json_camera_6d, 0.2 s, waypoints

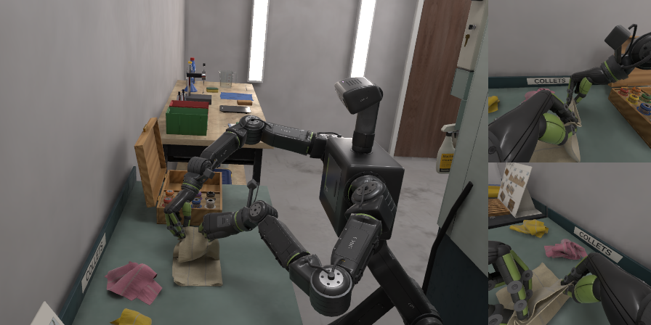R -191 222 1367, 18 98 -2, -85 14 -51, 0, tips 13 40 125, 24 49 125, 5 50 126, -10 43 56, -22 42 51. L -103 207 1347, -27 46 85, 96 11 25, 0, tips 14 -38 124, 23 -50 125, 5 -51 125, -10 -42 56, -22 -42 51. Base. Camera 792, 7 -94 -35
{"right": {"position": [-0.191, 0.222, 1.367], "rotation": [0.496, -0.113, -0.861, -0.849, 0.143, -0.508], "gripper": 0.000, "thumb": [0.013, 0.040, 0.125], "index": [0.024, 0.049, 0.125], "middle": [0.005, 0.050, 0.126], "ring": [-0.010, 0.043, 0.056], "little": [-0.022, 0.042, 0.051]}, "left": {"position": [-0.103, 0.207, 1.347], "rotation": [-0.021, -0.884, 0.468, 0.962, 0.109, 0.250], "gripper": 0.000, "thumb": [0.014, -0.038, 0.124], "index": [0.023, -0.050, 0.125], "middle": [0.005, -0.051, 0.125], "ring": [-0.010, -0.042, 0.056], "little": [-0.022, -0.042, 0.051]}, "base": [0.000, 0.000, 0.000]}

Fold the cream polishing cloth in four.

{"right": {"position": [-0.188, 0.232, 1.347], "rotation": [0.594, -0.053, -0.803, -0.787, 0.167, -0.594], "gripper": 0.000, "thumb": [0.019, 0.076, 0.107], "index": [0.018, 0.032, 0.117], "middle": [0.005, 0.034, 0.116], "ring": [-0.010, 0.043, 0.056], "little": [-0.021, 0.041, 0.052]}, "left": {"position": [-0.099, 0.222, 1.335], "rotation": [-0.015, -0.898, 0.440, 0.959, 0.112, 0.262], "gripper": 0.000, "thumb": [0.019, -0.069, 0.109], "index": [0.019, -0.033, 0.117], "middle": [0.004, -0.038, 0.116], "ring": [-0.011, -0.043, 0.056], "little": [-0.021, -0.041, 0.052]}, "base": [0.000, 0.000, 0.000]}
